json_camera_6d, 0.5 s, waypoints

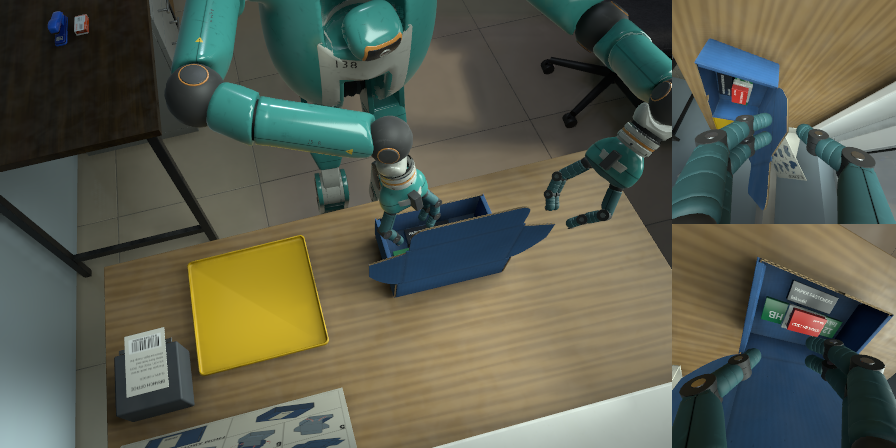R 144 7 950, 27 58 77, 80 -58 15, 49, tips 0 -34 146, 12 32 147, -12 31 147. L 401 -22 890, -50 70 51, 55 71 -44, 26, tips 0 22 145, 12 -21 146, -12 -21 146. Base. Camera 1774, -6 -48 -88
{"right": {"position": [0.144, 0.007, 0.950], "rotation": [-0.536, -0.577, 0.616, 0.800, -0.580, 0.153], "gripper": 0.049, "thumb": [0.000, -0.034, 0.146], "index": [0.012, 0.032, 0.147], "middle": [-0.012, 0.031, 0.147]}, "left": {"position": [0.401, -0.022, 0.890], "rotation": [0.667, -0.064, 0.742, 0.553, 0.710, -0.436], "gripper": 0.026, "thumb": [0.000, 0.022, 0.145], "index": [0.012, -0.021, 0.146], "middle": [-0.012, -0.021, 0.146]}, "base": [0.000, 0.000, 0.000]}

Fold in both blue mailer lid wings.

{"right": {"position": [0.041, 0.015, 0.913], "rotation": [-0.720, -0.135, 0.681, 0.458, -0.829, 0.320], "gripper": 0.027, "thumb": [0.000, -0.019, 0.143], "index": [0.012, 0.019, 0.145], "middle": [-0.012, 0.019, 0.145]}, "left": {"position": [0.402, -0.021, 0.890], "rotation": [0.667, -0.066, 0.742, 0.556, 0.707, -0.437], "gripper": 0.028, "thumb": [0.000, 0.024, 0.146], "index": [0.012, -0.022, 0.146], "middle": [-0.012, -0.022, 0.146]}, "base": [0.000, 0.000, 0.000]}
